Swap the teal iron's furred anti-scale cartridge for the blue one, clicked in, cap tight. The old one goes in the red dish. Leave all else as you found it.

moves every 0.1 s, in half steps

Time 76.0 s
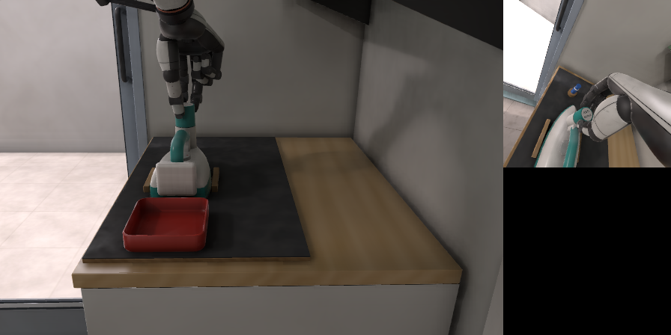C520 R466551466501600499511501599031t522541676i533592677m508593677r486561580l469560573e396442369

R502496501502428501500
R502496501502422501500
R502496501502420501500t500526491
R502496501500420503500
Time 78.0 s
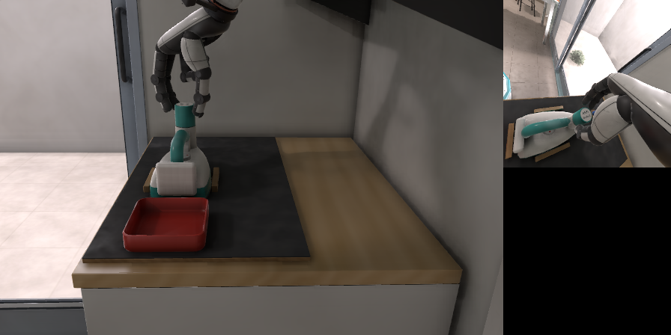C520 R466550466500600500422500563055t521528676i533604678m509605678r486556592l470556583e418464385

R500498497500546500500r500501502l500500502
R500496497501568498500
R500496497501582498500
R500496497504590498500
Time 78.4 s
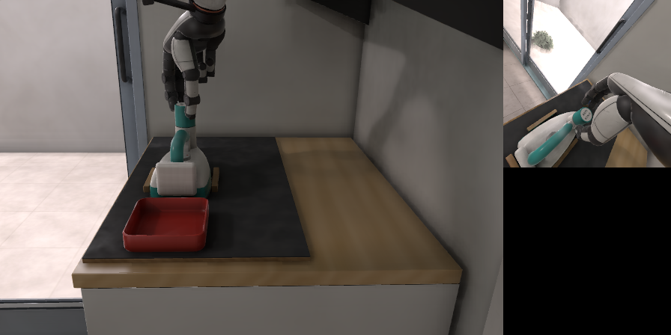C520 R466550466499600499464501593055t521528676i533604678m509605678r486557593l469555585e410453377

R500496497502590497500l501500500
R497496498502578497500
R496496499502564497500
R498496499501558496500
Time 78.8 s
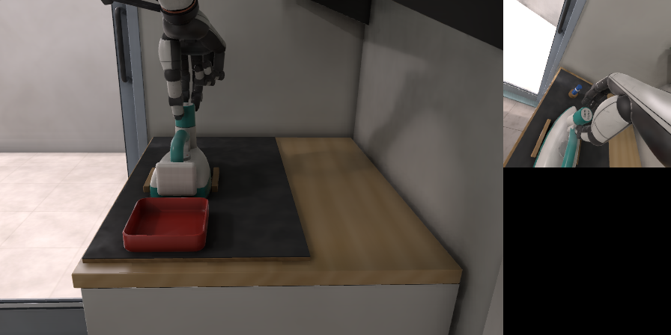C520 R466551466498600499514501599055t521528676i533604678m509605678r486557593l470556585e398442370

R498496499501550496500
R498496499500544497500
R498498499500540497500
R500498497500538497500
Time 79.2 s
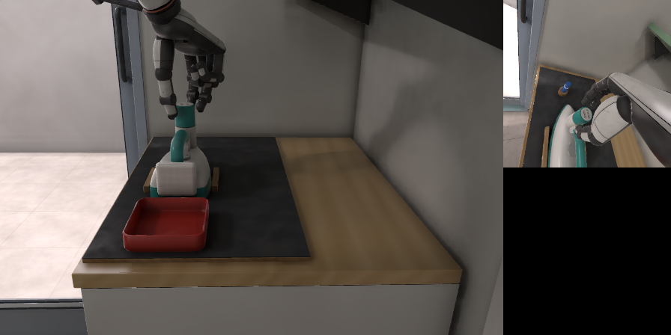C520 R466551466499600500551501586055t521528676i533604678m509605678r486557593l470556585e391439368

R498496499500534497500
R498496499500532497500
R498498499498532499500
R500496497498534499500
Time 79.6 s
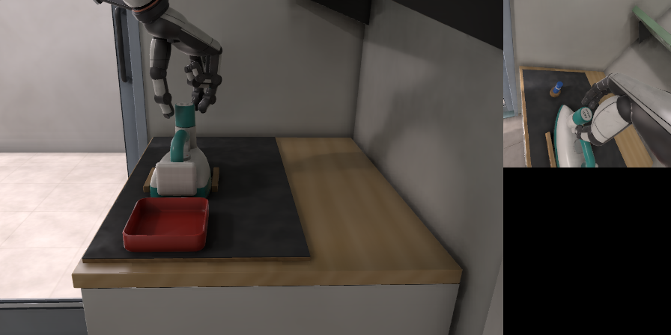C520 R466550466499600500570501571055t521528676i533604678m509605678r486557593l470556585e388438368

R498496499500536497500
R498496499500538497500
R498498499498540499500
R501498498498548499500
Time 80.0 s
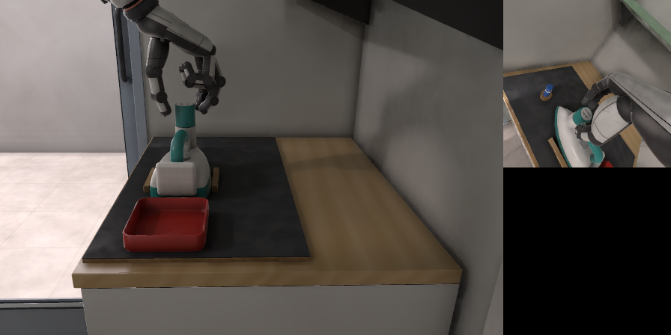C520 R466550466499600500586501552055t521528676i533604678m509605678r486557593l470556585e386438370

R501498498498560499500
R500496500498570499500
R498498499498582499500
R498498499498590499500
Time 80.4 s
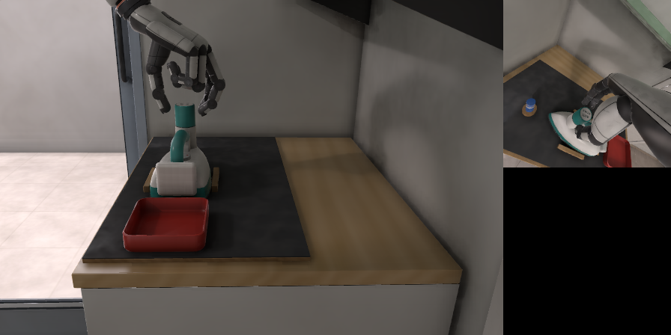C520 R466550466499600501600501493055t521528676i533604678m509605678r486557593l470556585e386442378

R498500499498590499500
R498500499497588500500
R498500499496576502500
R498500499496560502500
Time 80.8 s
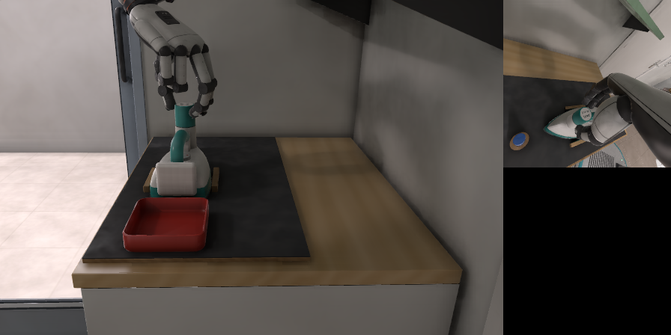C520 R466550466500600501578500438055t521528676i533604678m509605678r486557593l470556585e391453393

R498502499497534500500
R500500497499514502500
R500498497
hold
